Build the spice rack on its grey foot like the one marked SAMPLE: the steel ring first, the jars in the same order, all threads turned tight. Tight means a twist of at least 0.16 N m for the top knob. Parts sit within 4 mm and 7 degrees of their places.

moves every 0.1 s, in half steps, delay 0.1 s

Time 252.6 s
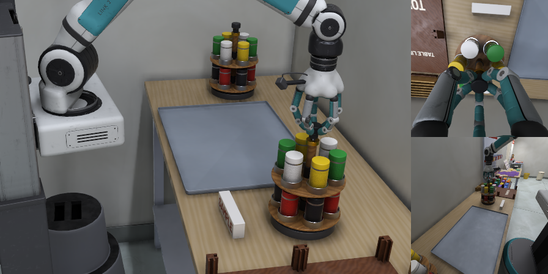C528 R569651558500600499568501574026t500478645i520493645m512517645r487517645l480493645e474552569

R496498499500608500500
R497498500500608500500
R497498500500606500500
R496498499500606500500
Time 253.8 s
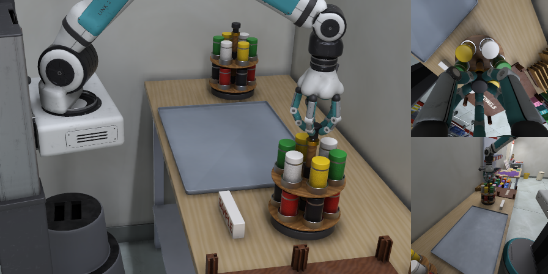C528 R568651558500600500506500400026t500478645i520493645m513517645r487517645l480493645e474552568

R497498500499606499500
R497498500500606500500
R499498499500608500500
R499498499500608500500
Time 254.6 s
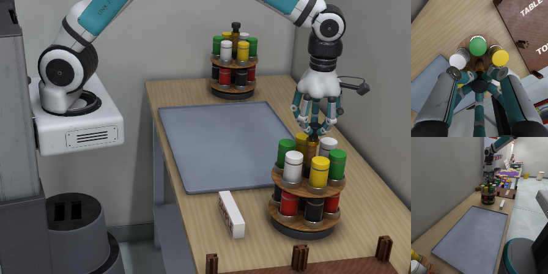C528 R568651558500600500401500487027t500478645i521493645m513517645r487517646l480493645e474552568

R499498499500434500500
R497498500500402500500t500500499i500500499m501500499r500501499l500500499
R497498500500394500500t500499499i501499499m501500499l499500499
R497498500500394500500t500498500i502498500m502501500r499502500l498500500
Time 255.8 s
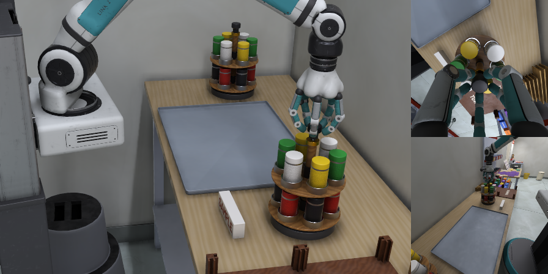C528 R568651558500600500548500412038t500473646i525492646m516522646r484522646l474492646e474552568

R499498499500394500500
R499498499500392500500
R497498500500392500500
R497498500500394500500
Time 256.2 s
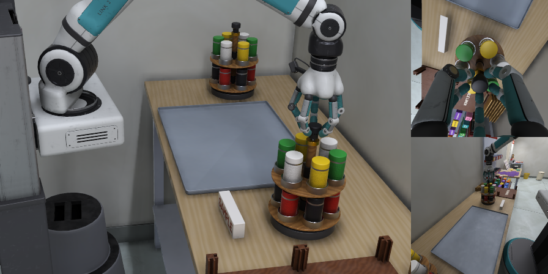C528 R568651558500600500596500471040t500472646i527491646m516522646r484523646l473491646e474552568

R497498500500394500500
R497498500500392500500
R499498499500392500500
R499498499500394500500
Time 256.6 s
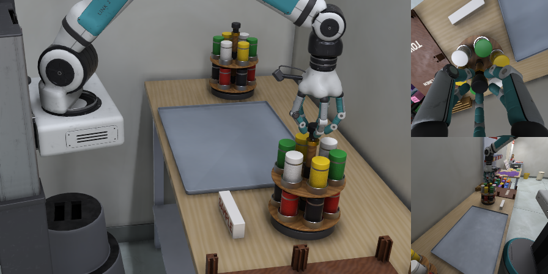C528 R568651558500600500588500547040t500472646i527491646m516522646r484523646l473491646e474552568

R499500499500394500500
R497500500500394500500
R497498500500394500500
R497496500500392500500
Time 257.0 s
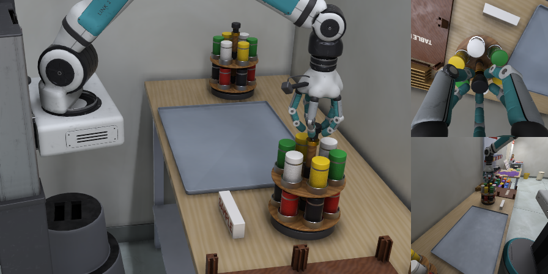C528 R568651558500600500529500596040t500472646i527491646m516522646r484523646l473491646e474552568

R497498500500392500500
R497498500500394500500
R499498499501394499500
R499498499501392499500t500503500i497501500m498498500r502497500l503501500
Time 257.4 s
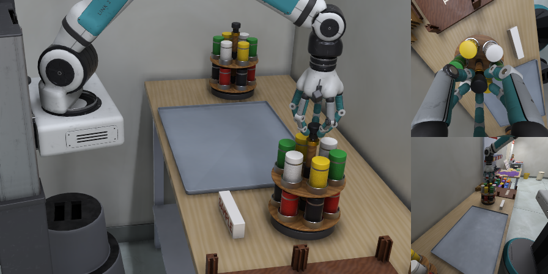C528 R568651558500600500453500588040t500472646i527491646m516522646r484523646l473491646e474552568

R499498499500394500500t500504500i495501500m498497500r503496500l504501500
R497498500500420500500t500504500
R497498500500462500500t500504500i495502500m498496500r503496500l504502500
Rt500504500i495502500m498497500r503496500l504502500
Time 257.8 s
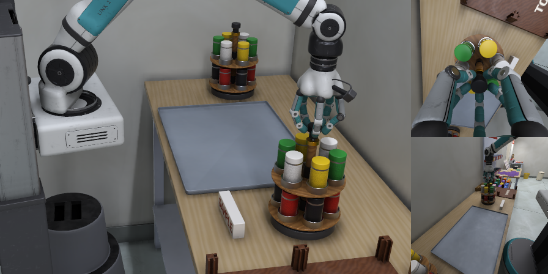C528 R568651558500600500407500536033t500476646i523492647m515520646r486520647l476492646e474552568

Rt500499500i495502500m497497500r501500500l502501500
Rt500501500i498501499m499499500r502498499
R497500500500528500500t500510496i487504493m493490494r509488493l513504494
R499500501500570500500t500518491i477508485m486481486r515479485l523508486
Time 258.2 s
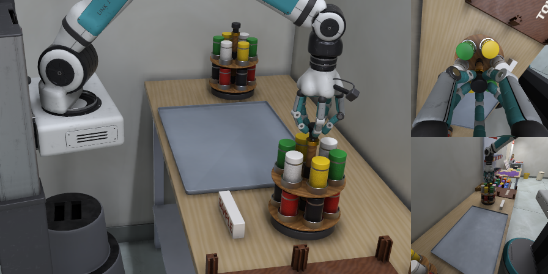C528 R568651558500600500405500532031t500476647i521493648m513518647r486519647l477492647e474552568

R499498501500598500500t500522488i471510480m482477481r518474480l529509481
R499498499500606500500
R499498499500606500500t500520488l527507482
R499496499499606499500i472510481
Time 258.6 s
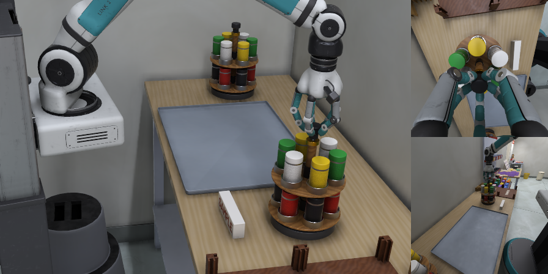C528 R568651558500600500442500581026t500479646i520493646m513517646r488518646l479494646e474552568

R500496500499606499500
R500496500500608500500
R499496499500608500500
R499496499500606500500
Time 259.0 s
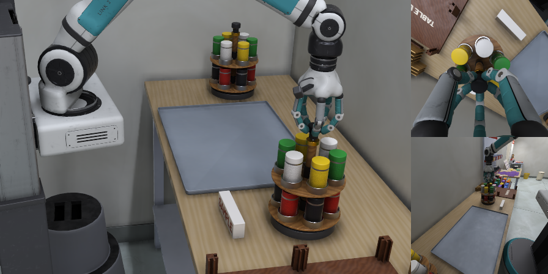C528 R568651558500600500516500599026t500479646i520493646m513517646r488518646l479494646e474552569

R499496499500606500500
R499496499500608500500
R499496499500608500500i473511481r516475481l527506483
R499496499500606500500
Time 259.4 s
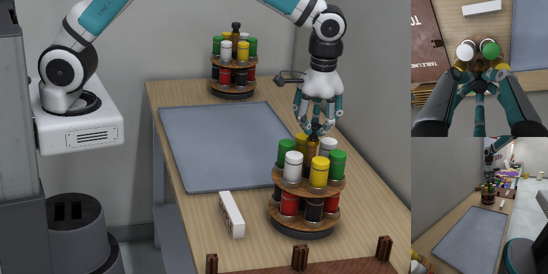C528 R568651558499600500581501559026t500479646i520493646m513517646r488518646l479494646e474552568

R499496499500606500500
R499496499500608500500
R499496499500608500500
R499496499500606500500
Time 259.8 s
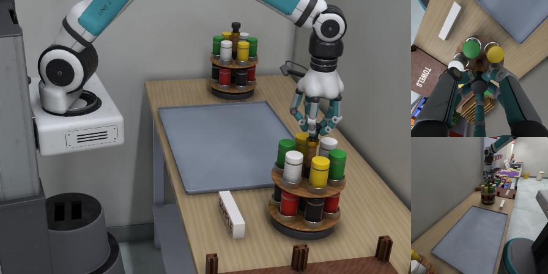C528 R569651558499600500599501485026t500479646i520493646m513517646r488518646l479494646e474552568

R497496500500606500500i473512481m482479483
R497496500500608500500
R497496500500608500500
R497496500500606500500
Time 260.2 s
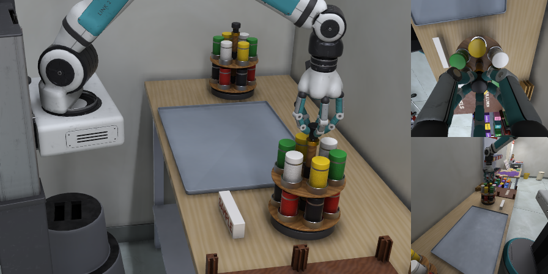C528 R569651558500600501559501420026t500479646i520494646m513517646r488518646l479494646e474552568

R497496500500606500500
R497496500500606500500
R497496500500608500500
R497496500500608500500
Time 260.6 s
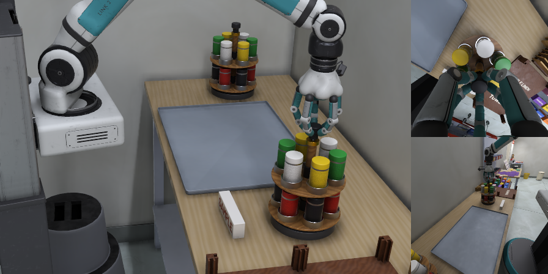C528 R569651558500600500486500401026t500479646i520494646m513517646r488518646l479494646e474552568

R497496500500606500500
R497496500500606500500
R497496500500608500500
R497496500500608500500i474511483m483480484r515475482l526505484
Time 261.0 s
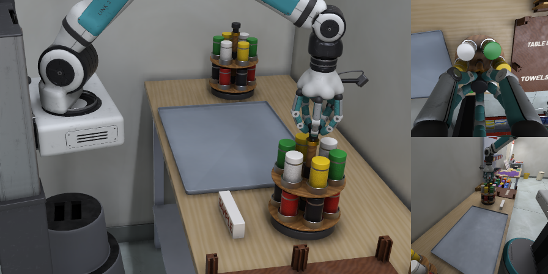C528 R569651558500600500420500440026t500479646i520494646m513517646r488518646l479494646e474552568

R497496500500580500500t500509495i487506493m491490493r508487493l513503493
R497496500500540500500t500499500i499500500m500499500r501500500l501500500
R497496500500486500500i501500500m501500500r500501500l499500500
R499496501501434499500m500501500
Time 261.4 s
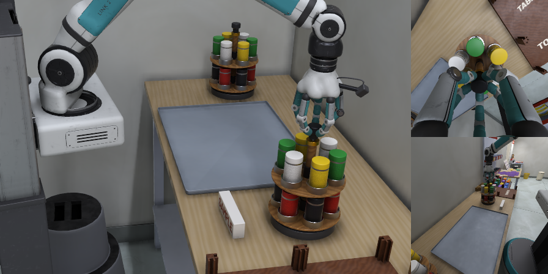C528 R568651558500600500400500492028t500478646i520493647m513517646r487518647l478493646e474552568

R499498501501402499500t500500499i500500499m500501499r500500499l500500499
R497498500500394500500t500499499i500499499m500500499r499501499l499500499
R497498500500394500500t500495499i504498499m503503499r497504499l495499499
R499498499500392500500t500495500i505497499m504504500l495498500
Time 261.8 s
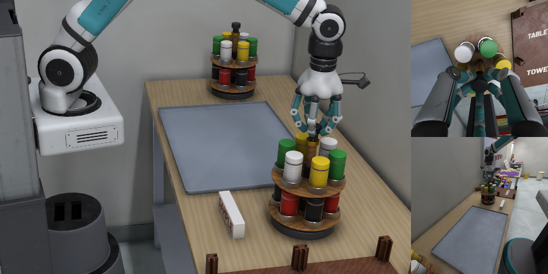C528 R568651558500600500422500437032t500476646i523493647m514520646r486520647l477493646e474552568

R499498499500392500500t500496501i505498500l497499501
R499498499500394500500i503499501m501502501
R497498500500394500500i501500501l500500501
R497498500500392500500
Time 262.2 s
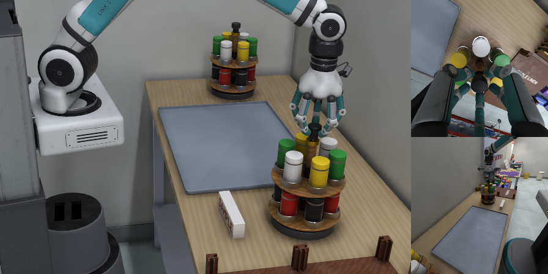C528 R569651558500600500490500401041t500471646i527491646m517523646r484523646l473491646e474552568

R497498500501392499500i499500500
R497498500501394499500
R497498497500394500500
R499498499500392500500
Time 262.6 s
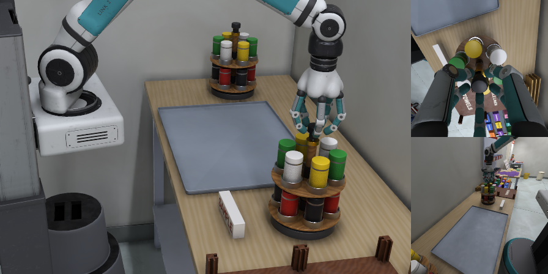C528 R569651558500600501563500422041t500471647i527491647m517523647r483523646l473492647e474552568

R499498499500392500500
R497498500500394500500
R497498500500394500500
R497498500500394500500
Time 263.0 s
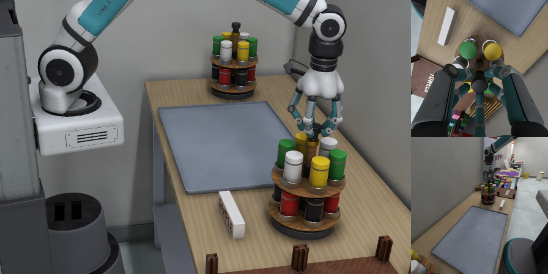C528 R569651558500600500599500490041t500471647i527491647m517523647r483524646l473492647e474552568

R497498500500392500500
R497498500500392500500
R499498499500394500500
R499498499500394500500
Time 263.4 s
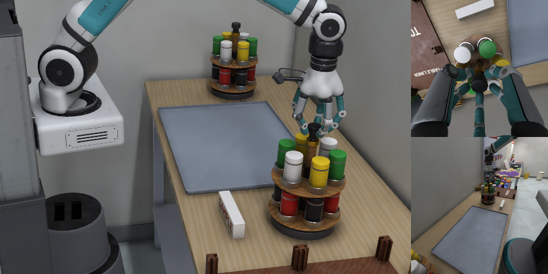C528 R568651558499600500578500563041t500471647i527491647m517523647r483524646l473492647e474552568

R497498500500394500500
R497498500500392500500
R497498500500392500500
R499498499501394499500
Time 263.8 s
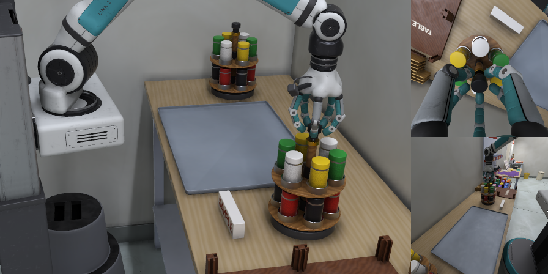C528 R568651558499600500511500599041t500471647i527491647m517523647r483524646l473492647e474552568

R499498499501394499500
R499498499499394499500r499500501l501500500
R497498500499392499500t500504500i496502500m498497500r501498501l504501500
R497498500500392500500t500505500i495502500m497496500r502496500l505501500
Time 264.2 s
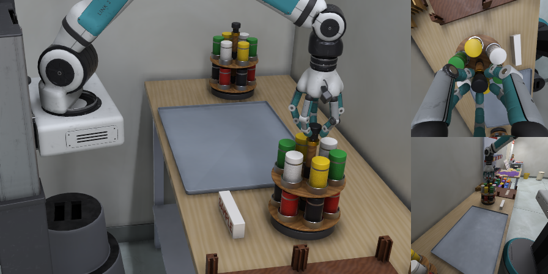C528 R569651558500600500438500578042t500471647i527491647m517523647r483524646l473492647e474552568

R497498500500420500500t500505500i495502500m497496500r503495500l505502500
R499498499500464500500t500505500i494502500m497496500r503495500l505502500
Rt500505500i495502500m497496500r503496500l506502500
Rt500501500i499500500m497496500r504496500l501500500
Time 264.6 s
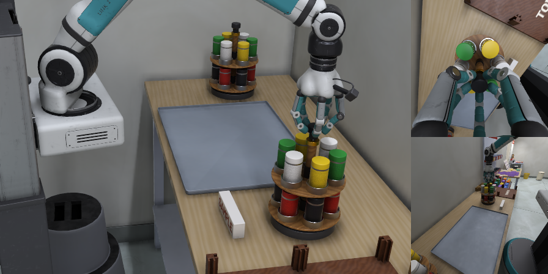C528 R569651558500600499406500533032t500476647i523493647m514520647r485519647l478493647e474552569

Rt500505497i492502496m496493496r505493496l509503495
R497500500500526500500t500513493i481506489m489484489r512484489l520506488
R497500500501568499500t500521488i471509481m483477481r517477481l529510480
R497498500501598499500t500521488i471510480m482477481r517476481l530510480
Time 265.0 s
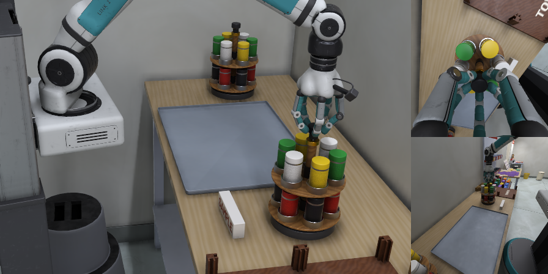C528 R568651558500600500408500540028t500478647i521493647m513517647r487518647l479493647e474552569

R497498500500606500500m483478482r516477482l529509481
R497498500500606500500
R497498500500606500500
R497498500500606500500i472509481
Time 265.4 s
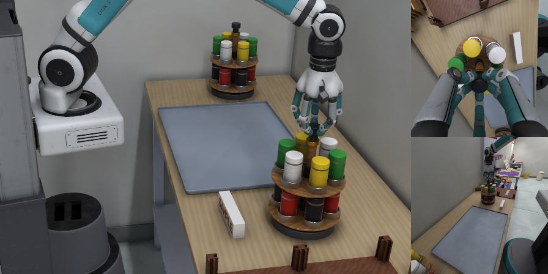C528 R568651558500600500459501591026t500479646i520494646m512517646r487517646l480493646e473552569

R497498500500606500500
R497498500500608500500
R497498500500608500500
R499498499500606500500
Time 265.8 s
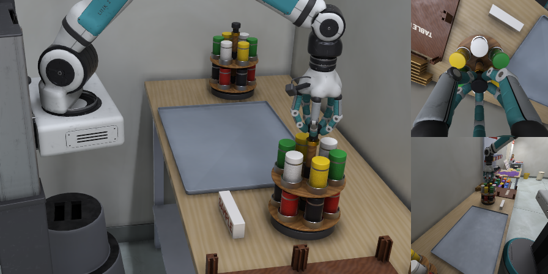C528 R568651558500600499535501594026t500479646i520494646m512517646r487517646l480493647e474552569

R499498499501606499500
R497498500501606499500
R497498500500608500500
R497498500500608500500
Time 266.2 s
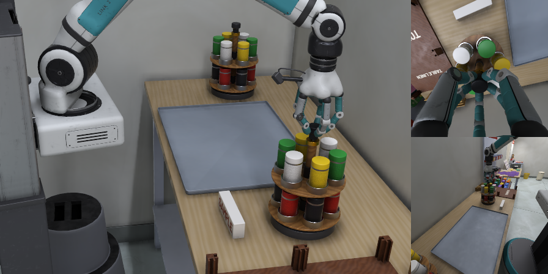C528 R568651558500600500591500542026t500479646i520494646m512517646r487517646l480493646e474552569

R497498500500606500500
R497498500500606500500
R497498500500606500500
R497498500500606500500
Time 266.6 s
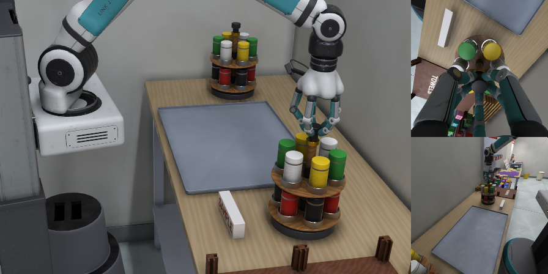C528 R569651558499600500594500466026t500479646i520494646m512517646r487517646l480493646e474552569

R497498500500606500500
R497498500500608500500
R497498500499608499500
R497498500499606499500
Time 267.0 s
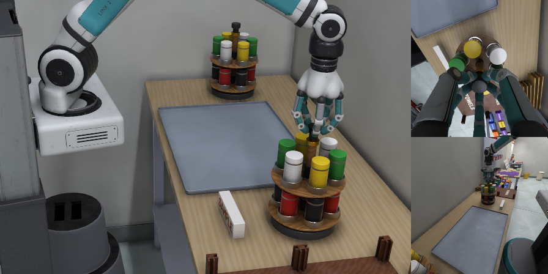C528 R569651558499600500543500410026t500479646i520494646m512517646r487517646l480493646e474552568

R497498500500606500500
R497498500501606499500
R497498500500606500500
R497498500500606500500
